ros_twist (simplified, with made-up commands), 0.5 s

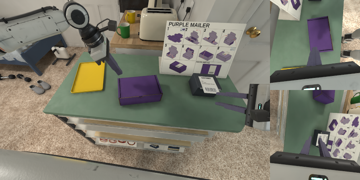R 440 -314 121, 65 18 -74, 74 5 67, 31. L 518 136 150, 13 -36 -93, -96 -27 -3, 0. Base. Head 8 52. Camera 144 10 503, 61 8 -79, 13 -99 0

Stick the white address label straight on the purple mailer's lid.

right_twist: {linear: {x: 0.033, y: -0.041, z: -0.056}, angular: {x: 0.06, y: -0.22, z: -0.01}}
right_gripper: {position: 0.031}
left_twist: {linear: {x: 0.000, y: 0.000, z: 0.000}, angular: {x: 0.00, y: 0.00, z: 0.00}}
left_gripper: {position: 0.001}
cmd_vel: {linear: {x: 0.000, y: 0.000}, angular: {z: 0.000}}
head: {pan: 0.00, tilt: 0.00}
